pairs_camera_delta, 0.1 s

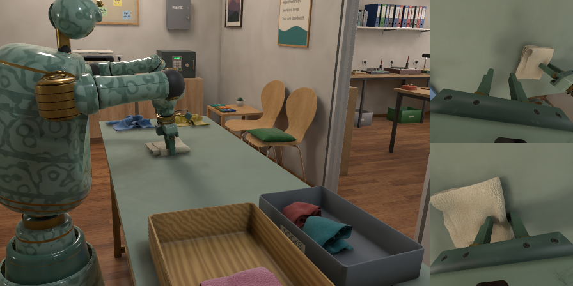R -173 26 1513, 7 89 45, 42 39 -82, 39. L -252 -147 1724, 9 100 -5, 31 -7 -95, 34. Base. Camera 469, 2 -96 -28

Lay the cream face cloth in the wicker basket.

R: position x=+0 y=+2 z=+2 rotation rx=-0.3 ry=+0.0 rz=-0.1 grip=-6 | L: position x=+0 y=+0 z=+0 | base forward=+0 left=+0 turn_left=+0.0
